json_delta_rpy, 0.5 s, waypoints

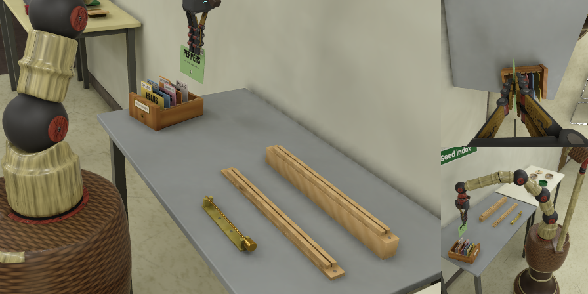R 727 15 264, 2 5 -100, -92 38 0, 2. Base. Camera -656 -765 775, 79 39 -48, 46 -89 4

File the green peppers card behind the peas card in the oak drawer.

{"arm": {"position": {"x": 54.5, "y": 66.2, "z": -57.1}, "rotation": {"roll": 0.7, "pitch": -0.9, "yaw": 1.9}, "grip": 0.00}}
